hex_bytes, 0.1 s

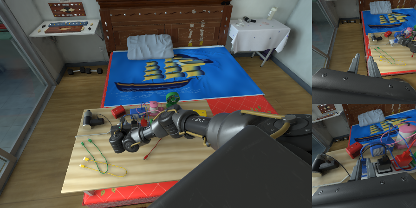R -195 745 525, -10 46 88, 99 0 11, 14. L -568 453 163, -2 62 79, 97 19 -13, 25. Base. Head -35 48. Camera 1601, 0 74 67, 100 0 0

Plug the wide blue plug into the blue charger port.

7F1800808800800800EE9800800800800800800C4B800800800800800
